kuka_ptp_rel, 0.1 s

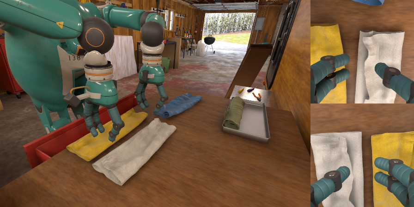R joints 93 58 -94 87 99 -70 -133, 510 -228 885, -2 -1 -100, -100 1 2, 33, tips 0 -26 145, 12 25 147, -12 25 147. L joints 93 20 -79 62 -92 82 60, 523 -28 888, 0 0 -100, 100 -1 0, 34, tips 0 26 146, 12 -25 146, -12 -25 146. Torso joints 481. Base. Camera 810 -473 1138, -47 78 -41, 85 53 3

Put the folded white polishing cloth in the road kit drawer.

R: PTP_REL {A1 -0.47, A2 -1.17, A3 0.23, A4 -2.53, A5 0.20, A6 -0.12, A7 -1.43}
R: GRIP(33.6)
L: PTP_REL {A1 -0.10, A2 -1.07, A3 -0.06, A4 -2.62, A5 0.02, A6 -0.25, A7 -1.60}
L: GRIP(34.2)
